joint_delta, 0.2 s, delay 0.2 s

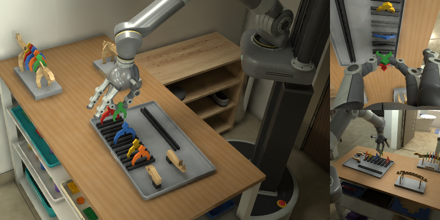R joints -37 48 -1 75 -16 62 -18, 615 407 151, 6 5 -100, 79 60 8, 14, tips 0 -20 175, 30 106 171, 0 18 177, -30 106 171. Torso joints 790. Camera 418 1649 1127, 2 -79 -62, -99 -10 9

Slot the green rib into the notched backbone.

R582432503554494528402486t500512496i500491505m500480492r500492505
